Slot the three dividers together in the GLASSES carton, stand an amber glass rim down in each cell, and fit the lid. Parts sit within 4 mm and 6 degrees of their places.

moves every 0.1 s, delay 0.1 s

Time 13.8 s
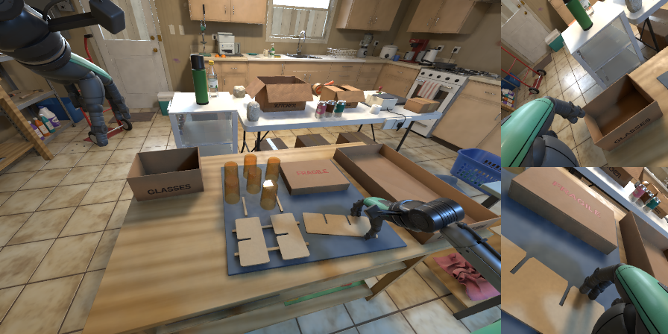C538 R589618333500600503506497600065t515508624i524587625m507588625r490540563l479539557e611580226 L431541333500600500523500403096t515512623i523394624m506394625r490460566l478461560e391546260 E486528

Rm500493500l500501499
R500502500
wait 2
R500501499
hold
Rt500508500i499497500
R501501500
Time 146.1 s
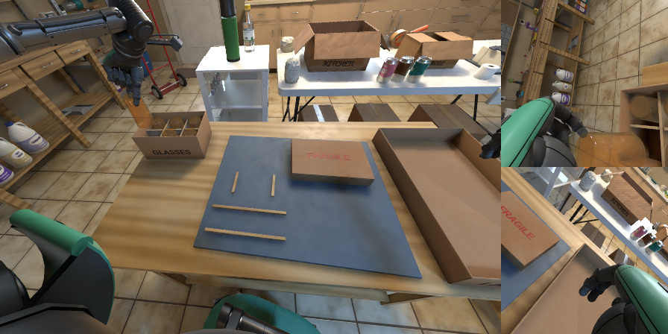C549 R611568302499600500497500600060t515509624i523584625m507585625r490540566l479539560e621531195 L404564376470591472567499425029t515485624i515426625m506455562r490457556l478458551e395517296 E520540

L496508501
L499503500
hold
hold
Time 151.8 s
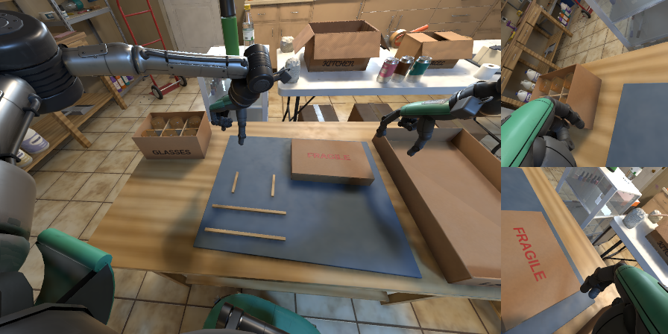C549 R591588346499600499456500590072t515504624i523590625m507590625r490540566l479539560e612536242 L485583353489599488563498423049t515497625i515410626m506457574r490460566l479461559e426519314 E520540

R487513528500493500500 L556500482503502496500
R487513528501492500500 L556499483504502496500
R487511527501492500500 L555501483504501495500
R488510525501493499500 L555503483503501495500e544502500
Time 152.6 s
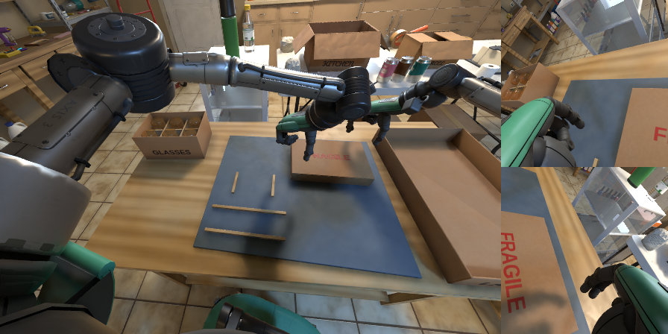C549 R582599364499600499441500581072t515504624i523590625m507590625r490540566l479539560e592543264 L526591340499600498561499421049t515497625i515410626m506457574r490460566l479461559e459524315 E520540

R498510503 L510532497502501497500
R500508501 L504524498
R500505500 L500514499
hold
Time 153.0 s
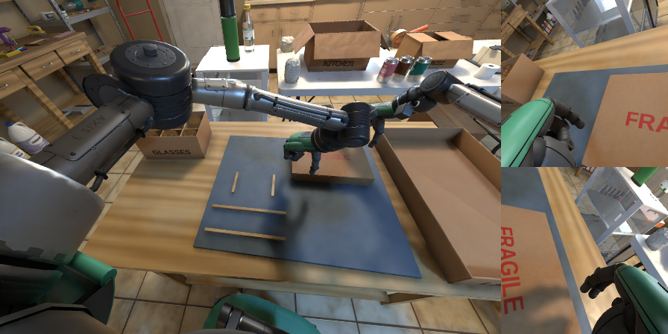C549 R582602365499600499441500581072t515504624i523590625m507590625r490540566l479539560e590544265 L529601340501600500560499420049t515497625i515410626m506457574r490460566l479461559e462529315 E520540

hold
R500500500 L500499500
hold
hold
R500501499 L499502500
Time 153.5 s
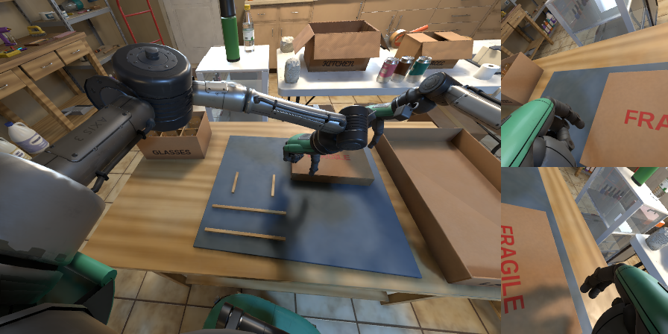C549 R582603365499600499441500581072t515504624i523590625m507590625r490540566l479539560e590544266 L529602340502600500560499420049t515497625i515410626m506457574r490460566l479461559e462530315 E520540

R500504498 L499504499499500501500
R500506497500499500500 L498506499e502500500
R500507498 L499506499500501501500
R500508499 L499507500
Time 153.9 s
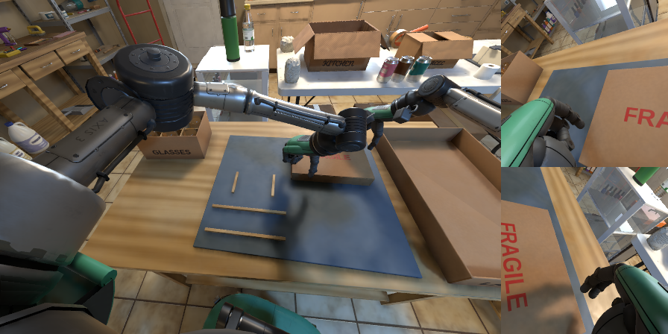C549 R582604364499600499441500580072t515504624i523590625m507590625r490540566l479539560e590545265 L528604339501600499560499420049t515497625i515410626m506457574r490460566l479461559e462530315 E520540

R500507500 L499507500
R499508499 L499507500
R500507499 L500507499
R500507500 L500507499
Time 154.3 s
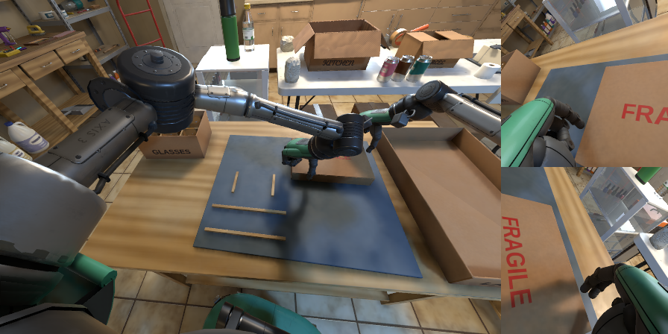C549 R581607364499600499440500580072t515504624i523590625m507590625r490540566l479539560e590547265 L528606339500600500559499420049t515497625i515410626m506457574r490460566l479461559e462531315 E520540

R500506500 L500506499
R500506500 L500505500
R500504500 L500504500
R500502500
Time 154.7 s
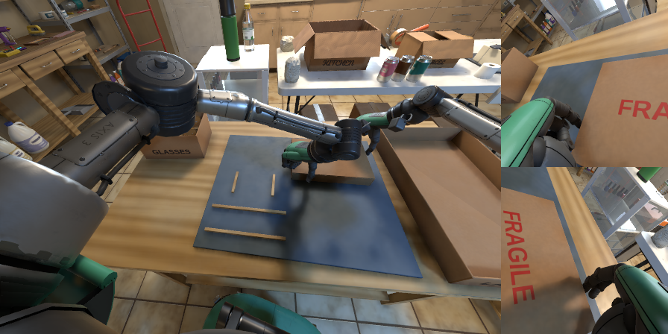C549 R582610364499600499440500580072t515504624i523590625m507590625r490540566l479539560e589548265 L528609339500600500559499420049t515497625i515410626m506457574r490460566l479461559e463533315 E520540

hold
L500500500
Rt500506500i500494500m500495500 Lt500496500i500504500
hold
Ri500494500m500495500 Lt500496500i500504500
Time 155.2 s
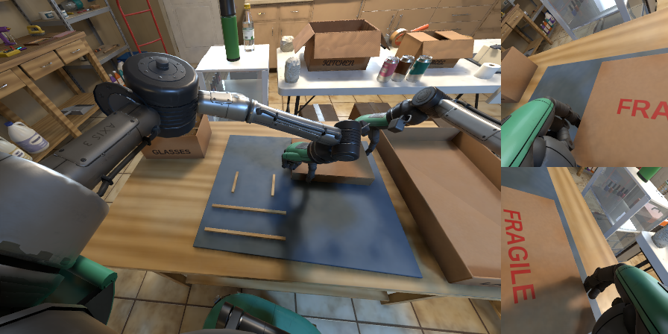C549 R582610364499600499440500580064t515508624i523585625m507587625r490540566l479539560e589548265 L528610339500600500559499420045t515494625i515413626m506457574r490460566l479461559e463533315 E520540

Rt500505500i500494500m500495500 Lt500496500i500504500
Rt500504500i500495500m500495500 Lt500496500i500504500
Rt500504500i500495500m500495500 Li500504500
Rt500499500i501500500m500495500 Lt500497500i500504500
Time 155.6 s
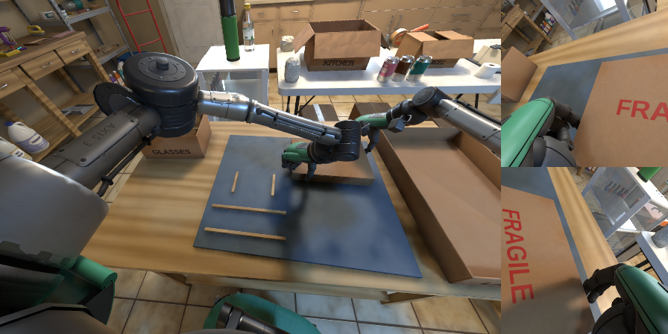C549 R582610364499600499440500580054t515511624i523580625m507581626r490540566l479539560e589548265 L528610339500600500559499420039t515491625i515417626m506457574r490460566l479461559e463533315 E520540

Ri500501500m500495500 Lt500499500i500502500
Rm500495500 Lt501495500i501506500m500500499r500500499l500500499
Rm500495500 Lt501490499i501510499m500500497r500500497l501500497
Rm500495500 Lt501489499i501510499
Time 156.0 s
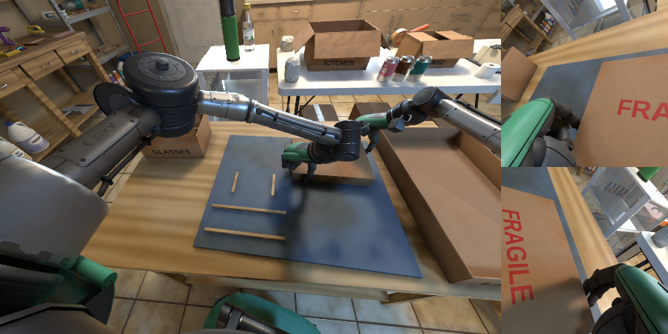C549 R582610364499600499440500580054t514510624i523581625m506575626r490540566l479539560e589548265 L528610339500600500559499420037t515489625i515419626m506457574r490460565l479461559e463533315 E520540

Rm500494500 Lt501488499i501512499m500500497r500500497l501499497
Rm500495500 Lt502488499i501512499m500500497r500500497l501500498
Rm500494500 Li501512499m500500497l500500498
Rm500494500 Lt502489499i501512498m500500497r500500497l500500498
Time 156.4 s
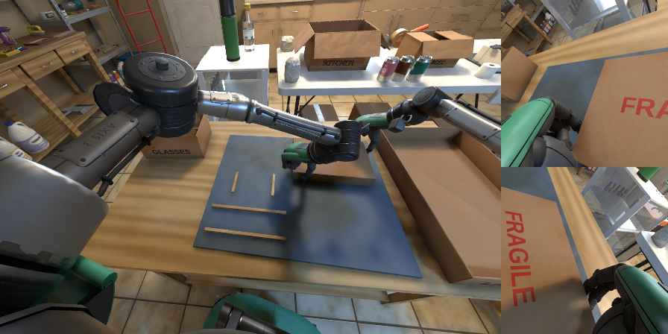C549 R582610364499600499440500580051t513509624i523581625m506568626r490540566l479539560e589548265 L528610339500600500559500420027t514483624i515425625m506456569r490460561l479461555e463533315 E520540

Rm500494500 Lt502489499i501512498m500500497l500500498
Rm500494500 Lt502488498m500500497r500499497l500499498
Rt502502500m500499499 Li502512498m500500497l500499498
Rt502508500i500498500m500499499l500500499
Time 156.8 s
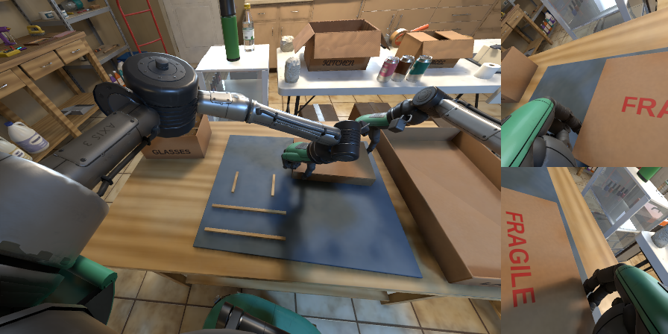C549 R582610364500600499440500580050t513507624i523581625m506563625r490540566l479539560e589548265 L528610339500600500559500420023t514480624i515426625m506456565r490459558l479460552e463533315 E520540

Rt503513500i500496500m500498498r500500497l500500497 Lt503490499i502513498m500499498r499499499l500499499
Rt503515499i500494500m500495498l501500497
Rr500500497
Ri500493499m499494498r500500497l501501497 Lm500499499r500499499l500499499
hold
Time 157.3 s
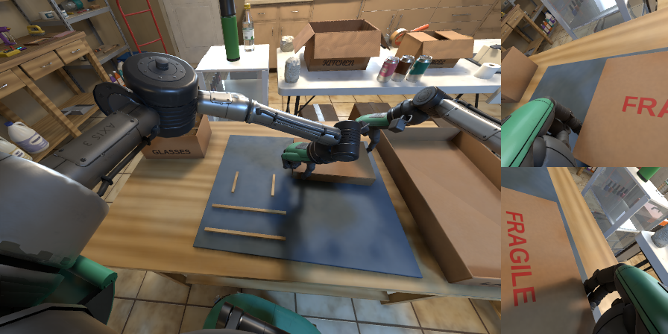C549 R582610364500600499440500580047t512511624i523581625m507563625r490540563l479539557e589548265 L528610339500600499560500420024t514480624i515427625m506455563r490459557l478459551e463533315 E520540

R498500499500500500500r500500497
Ri500494500r500500497l500500498
hold
R498499500r500501497l500500498 L501498500
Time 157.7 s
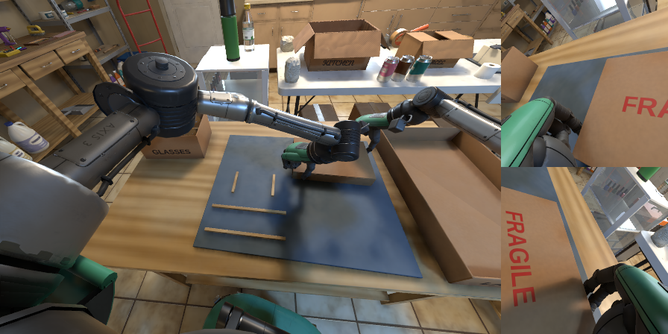C549 R582610364500600499441500580046t512510624i523580625m506562625r490540559l479540554e589548265 L528610339500600499559500420024t514480624i515427625m506455563r490458556l478458551e463533315 E520540

R498492500500500500500e503493499 L501491501
R498482500500501500500e506488498 L501482503
R499469501500503499500t504513499r499501499l500501499 L499471509500503499500
R500460503500507498500 L498463517500507498500
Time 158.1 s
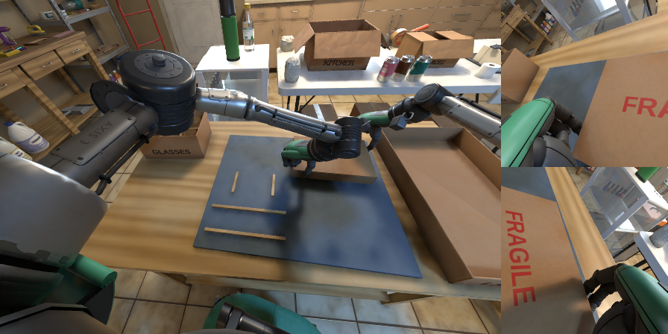C549 R582607364500600499441500581046t512511624i523580625m506562625r490541557l479540552e590546265 L528607339500600499560499420024t513480624i515427625m506455563r490458556l478458551e462532315 E520540

R501455506500511497500 L496460530501512497500t505490498i502511498r500499500e478478503
R501454509501515496500r500502499l500501499 L495460540501516496500e475478502
R500454510501517496500 L495461546501517496500e474482501
R500453510501517496500 L496462546501517495500e477485500
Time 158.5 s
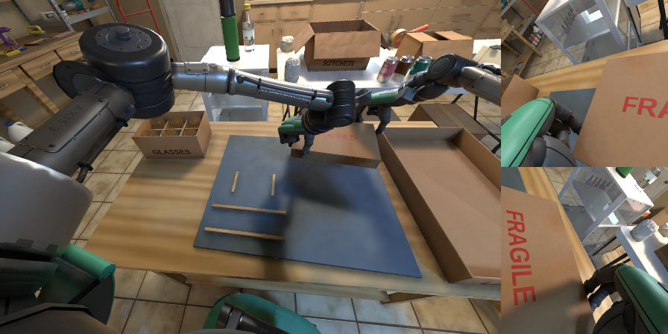C549 R584589368505600500456502590045t513511624i523580625m506562625r490543556l478542551e594535263 L526591352504600499545498411024t514480624i515427625m506455563r490457556l478458551e452522316 E520540

R499459509500515496500 L497467541502516496500
R498467508501513497500 L499473535502514496500
R498483505501509498500 L500487523501509497500
R497497502 L501499512
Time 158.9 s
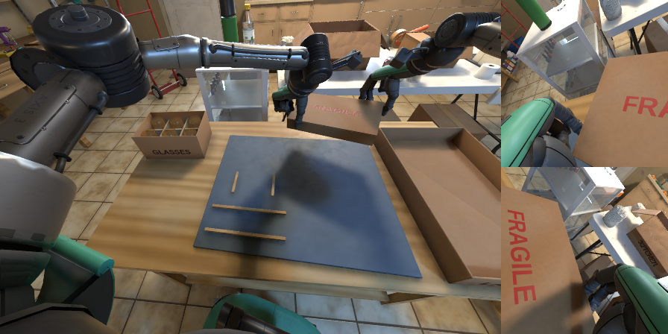C549 R585575371509600500473503596045t513511624i523580625m506562625r490543556l478542551e593528265 L525580366508600500527497404023t514479624i515427625m506455563r490457556l478458551e447519316 E520540

L502503503500502499500t503489499i501512498
R498502500500500500500t502512499m501497499
L502499499
hold
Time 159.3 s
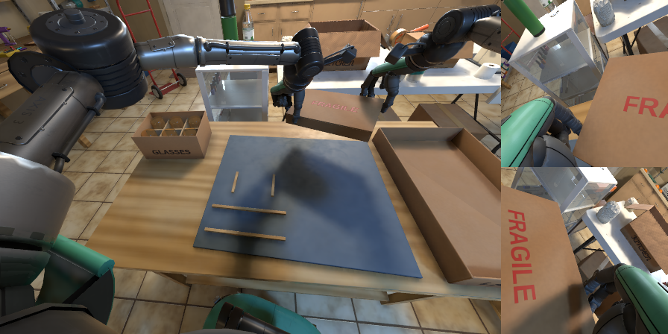C549 R584574371510600500477503597044t513512624i523580625m506561625r490543556l478542551e592527264 L524580370510600499523497403022t514479624i514428625m506455563r490457556l478458551e445520316 E520540

hold
R497500500 B500502503
B500509513
B499519529
B498529544
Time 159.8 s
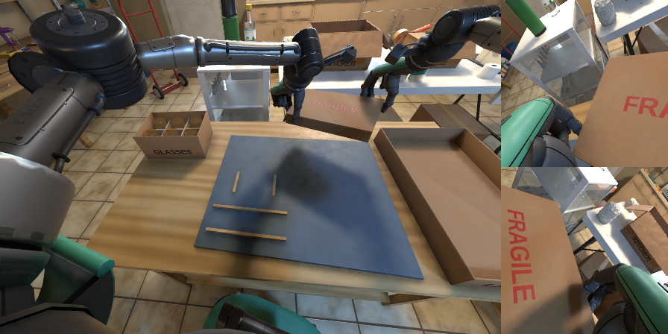C549 R584574371509600500477502597044t513512624i523579625m507561625r490543556l478542551e591527265 L524580370509600499523497403022t514478624i514428625m506455563r490457556l478458551e444520316 E520540

B497538557
B497544567
B496549575
B495550578
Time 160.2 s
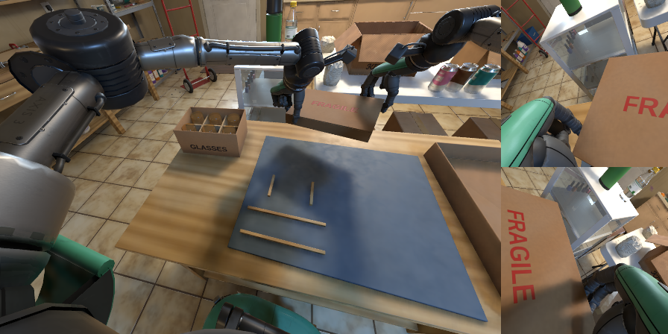C549 R584574371510600500477502597044t513512624i523579625m507561625r490543556l478542551e588527268 L524580370510600499524497403022t514478624i514428625m506455563r490457556l478458551e440520315 E520540

B495551578
R496498498500500500500 B496548574
B496544567
B497537557
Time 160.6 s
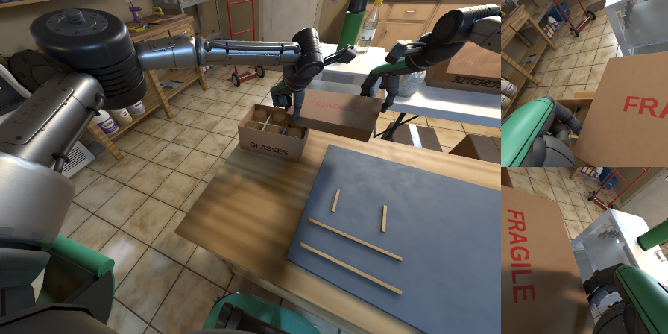C549 R585574371510600500477503597044t513512624i523579625m507561625r490543556l478542551e593527264 L525580370510599499523497403022t514478624i514428625m506455563r490457556l478458551e446520316 E520540

B498529545
R500500498 B499519530
B500509514
hold
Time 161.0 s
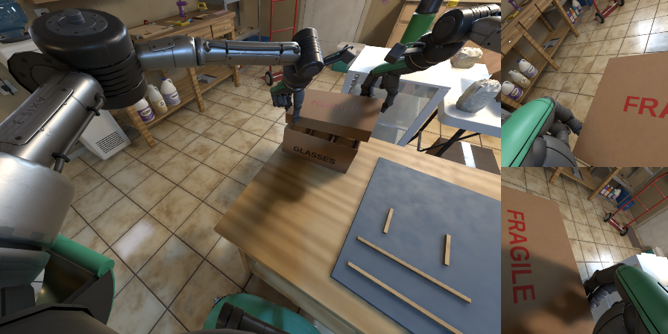C549 R585574371510599499477503597044t513512624i523579625m507561625r490543556l478542551e593527265 L525580370510599499523496403022t514478624i514428625m506455563r490457556l478458551e446520316 E520540

hold
hold
hold
hold
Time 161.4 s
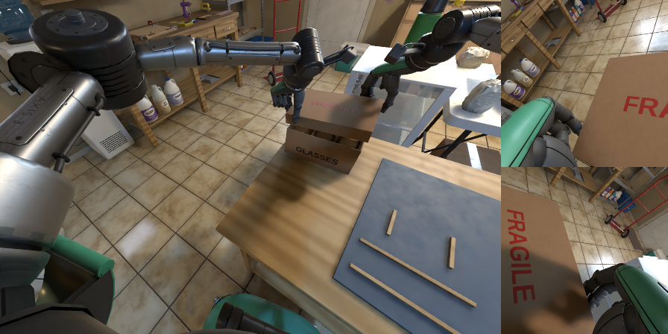C549 R584574371510600500477503597044t513512624i523579625m507561625r490543556l478542551e592527265 L524580370510600499523497403022t514478624i514428625m506455563r490457556l478458551e445520316 E520540

R494505502500498500500 L499505498501499500500
R493511503501497500500 L498511497502498500500
R493515503501497500500 L498515497502498500500
R494513502501498500500 L499513498501498499500
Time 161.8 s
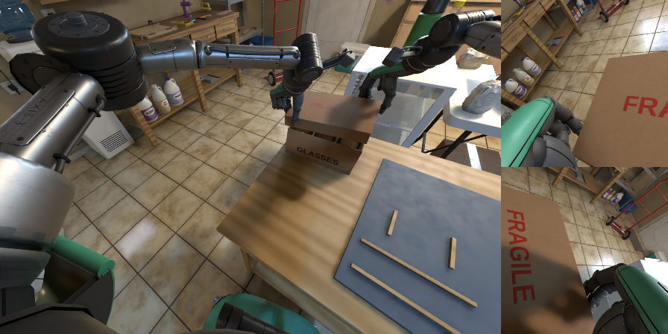C549 R583577372510599500475502597044t513512624i523579625m507561625r490543556l478542551e592529265 L523583369510600501525498403022t514478624i514428625m506455563r490457556l478458551e445522316 E520540

R498510501 L503509499
R502506501 L507505500
R505505502499500501500 L509502501499501501500
R504507502498500503500 L509501501498501502500
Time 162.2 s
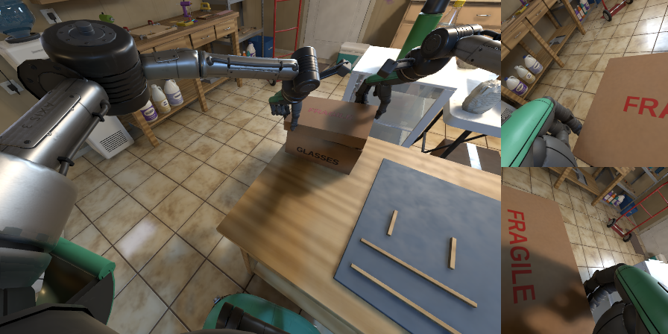C549 R584581373510599501474502597044t513512624i523579625m507561625r490543556l478542551e591531266 L524586369510599501527498404022t514478624i514428625m506455563r490457556l478458551e447523316 E520540

R502511501498500505500 L507501501498500504500
R501513500498500506500t503513499i500492499m500495500 L505501500499500505500
R501513500500500506500 L505501499500501506500
R501512500502500505500 L505501499502501505500
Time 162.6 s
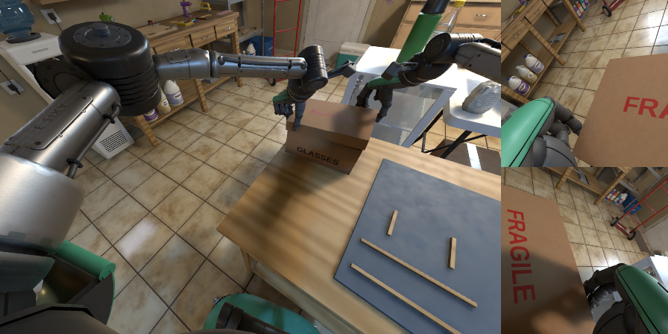C549 R586585373504600498475503597043t512512624i523578625m507561626r490543556l478542551e589535267 L526587370504600499527498404022t514478624i514428625m506455563r490457556l478458551e452524316 E520540

L504501499
R498502499
hold
hold
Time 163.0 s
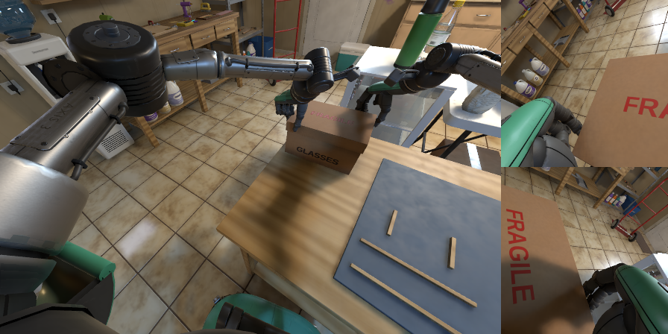C549 R586588373501600500475500597042t512512624i523577625m507560626r490543556l478542551e590536266 L526587370500600500527500404022t514478624i514428625m506455563r490457556l478458551e453524316 E520540

hold
R498501500 L503501499
R498503500500499501500 L503503499
R498505500 L503505499
R497506500 L503505499500500501500
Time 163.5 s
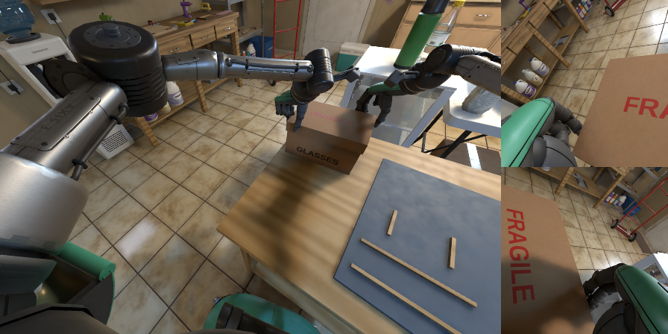C549 R586589373500600500474500597042t512512624i523577625m507560626r490543556l478542551e590537266 L526588370500600500526500404022t514478624i514428625m506455563r490457556l478458551e453524316 E520540

R497506500 L503505499
R497506500 L503505499
R497506500500500501500 L502505499
R497505500 L502505500
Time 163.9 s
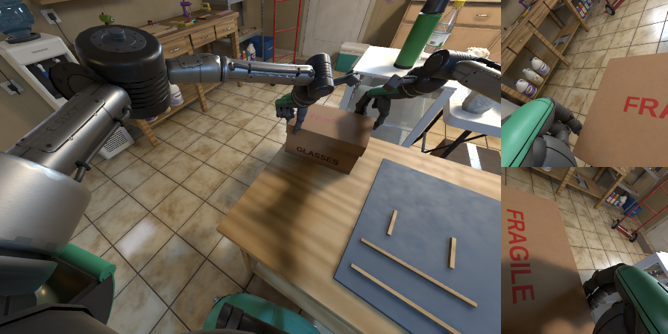C549 R586591373500600500474500597042t512512624i523577625m507560626r490543556l478542551e590538266 L526590369499600500527500404022t514478624i514428625m506455563r490457556l478458551e454525316 E520540

R497505500 L502506500
R497505500t504514499m499496498 L502506499
R497506500 L502506499e502498499
R497505500 L502506499t505490498e504500500
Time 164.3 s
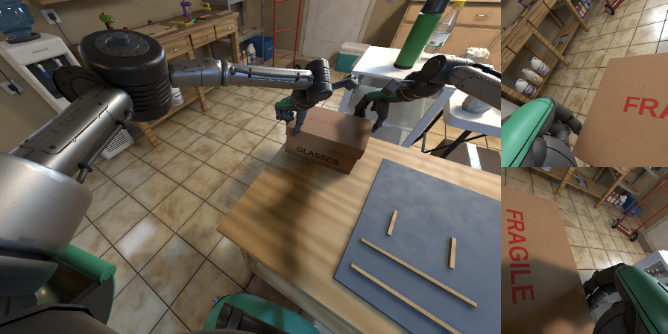C549 R586593373500600500475500597042t512512624i523577625m506560626r490543556l478542551e590539266 L526592370499600500527500404022t514478624i514428625m506455563r490457556l478458551e454526316 E520540

R497504500 L503504499
hold
hold
Rt504512499i500495499m500498499 Lt504492499i502510498
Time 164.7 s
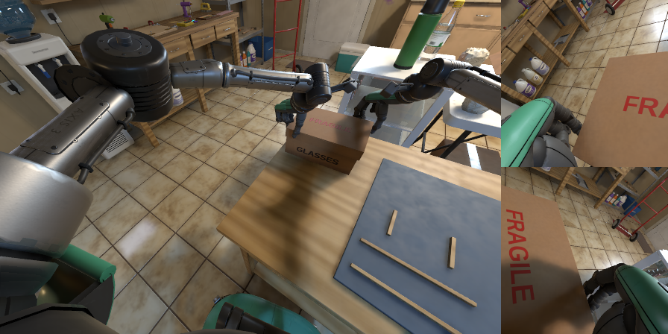C549 R586594373499600500475499597042t512512624i523578625m506560626r490543556l478542551e590539267 L526594370499600501527501404023t514479624i514427625m506455563r490457556l478458551e455526316 E520540

Rt502505500i500498500m500499500 Lt502497499i501504499
Rt500499500i500501500m500501500 Lt500501500i500499500
Rt500499500i500501500m500501500
R497503500t501498500i500502500m500502500 Lt501502500i500499500
Rt501498500i500502500m500503500 Lt501502500i500499500
Rt502497500i500505500m500505500 Lt501504500i500497500m500500501
Rt503492500i501511500m500518499r500500503l500499501 Lt502511500i501491500m500501505r500502504l500501501
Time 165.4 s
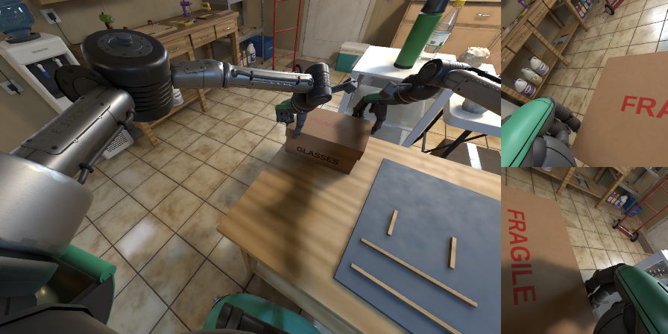C549 R586595373499600500474500597049t511508624i522581625m506563626r490543556l478542551e590540266 L527594369500600500527501404027t513481624i514424625m506455563r490457556l478458551e455526316 E520540

Rt505487500i501517500m500524500r500498506l501498505 Lt502517500i502484499m500501506r500501504l501502505
Rt504488500i501511500m500524500r500496505l501497505 Li502484499m500500506r500502507l500502504
Rt502496500i500502500m500514500r500498505l501499506 Lt501508500i501493500m500500506l501502506
Rt500503501i500496500r500501503 Lt500502500m500501505r500501505
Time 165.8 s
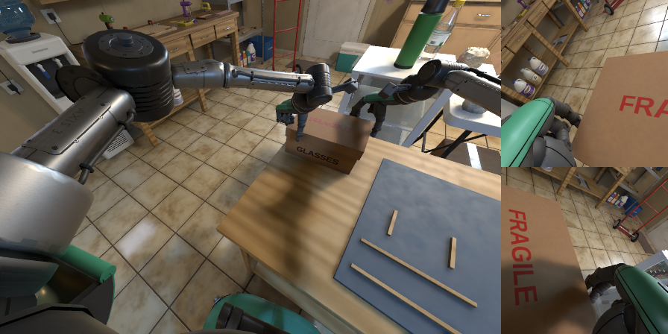C549 R585595373499600500474500597080t515496624i523596625m506586626r490541561l479540555e590540266 L527594369500600500527500404049t515496624i515409625m506456568r490459561l478460554e455526316 E520540

Rt499506501i500496500r500501503l500500503 Lm500501504r500500502l501500504
Rt499506500r500500502 Lr500500502l500500502
Rl500500501
Rr500499501
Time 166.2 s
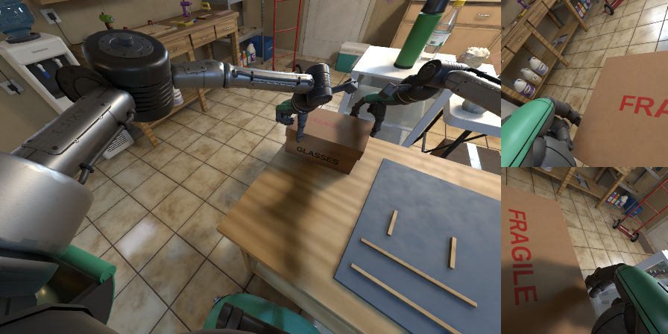C549 R586595373499600500474500597074t515503624i523592625m506592625r490541565l479539559e590540266 L527594369500600500527500404051t515498624i515408625m506456574r490460566l479461559e455526316 E520540

hold
R500495500 L499495500
R500489500 L499489500
R500481500 L500481500
R500476499t500498500i500501500m500501500 L500476499t500501500
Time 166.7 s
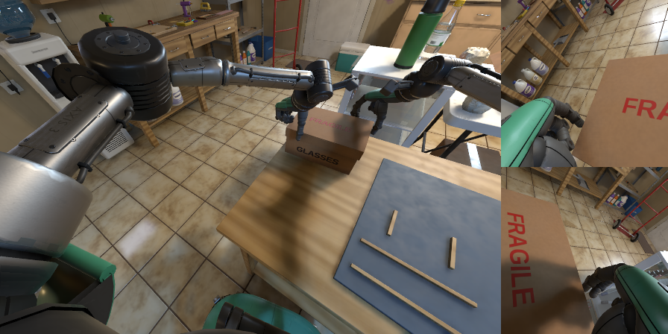C549 R586591373499600500474500597074t515503624i523592625m506592625r490540566l479539559e590538266 L527590369500600500526500404051t515498624i515408625m506456574r490460566l479461559e454525316 E520540

R500473495t500493500i500507500m500507500e508484495 L497473497t500507500i499494500
R499474490t500488500i500510500m500512500 L494474493t500512499i499489499
R498475481t501488499i500509500m500513500 L488475486t500512499i500488498
R498477471i500506500 L481478478e475485499
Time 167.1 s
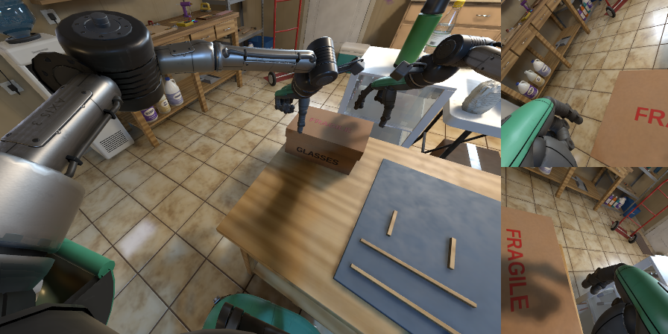C549 R585582371499600501474499597093t515493624i524600625m506601626r490540566l479539559e593534264 L525581368500600500526501404064t515507624i515399625m506456574r490460566l479461559e452521316 E520540

R499479465i500504499 L477479475e470482497
R498481465 L477480475
R497484470 L480483478
R498486475 L483486482
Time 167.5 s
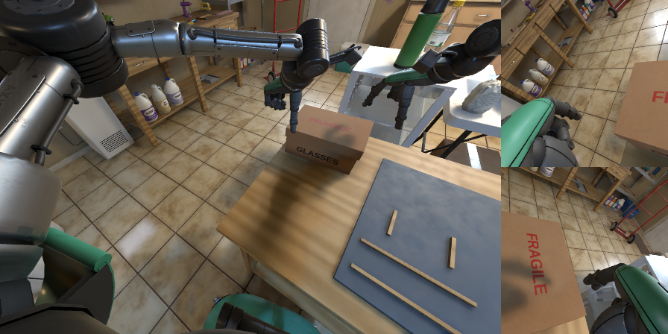C549 R585573356500600501475499597096t516488623i524606624m506606625r490540566l479539559e607529250 L515572357500600501526501404072t515512623i515395623m506456574r490460566l479461559e439514315 E520540

R499489482 L487490487
R500493487 L491493491
R499496493 L496496494
hold
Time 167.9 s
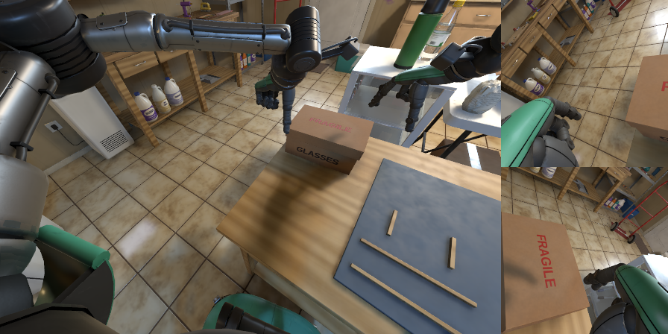C549 R584570350499600501474499597096t516488623i524606624m506606625r490540566l479539559e610527245 L511569353500600501526501404072t515512623i515395623m506456574r490460566l479461559e434513314 E520540

hold
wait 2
R500500499
R501500499
hold
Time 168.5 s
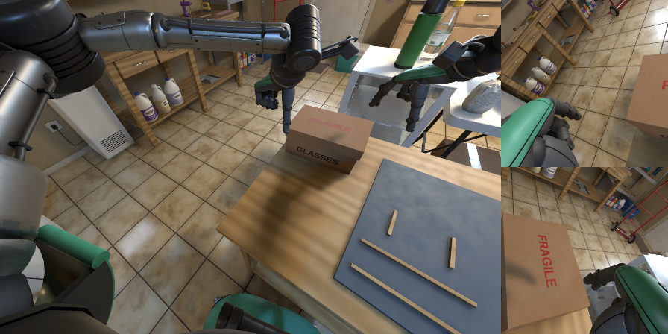C549 R584570350499600500474499597096t516488623i524606624m506606625r490540566l479539559e610527245 L511569353500600500526501404072t515512623i515395623m506456574r490460566l479461559e434513314 E520540

hold
hold
hold
hold
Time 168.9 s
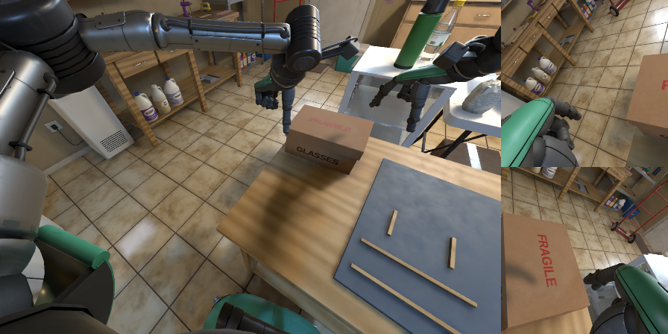C549 R584570350499600500474499597096t516488623i524606624m506606625r490540566l479539559e610527245 L511569353499600500526501404072t515512623i515395623m506456574r490460566l479461559e434513314 E520540

hold
hold
hold
hold
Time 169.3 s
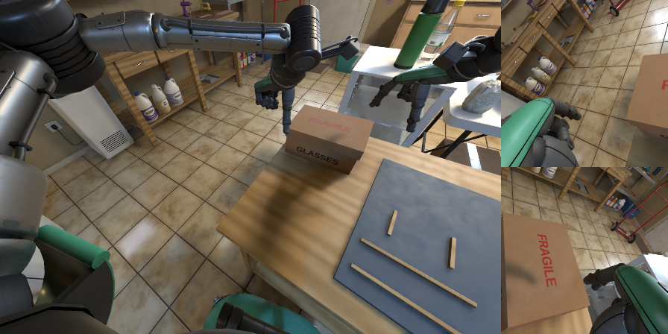C549 R584570350499600500474499597096t516488623i524606624m506606625r490540566l479539559e610527245 L512569353499600500526501404072t515512623i515395623m506456574r490460566l479461559e434513314 E520540

hold
hold
hold
hold
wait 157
done
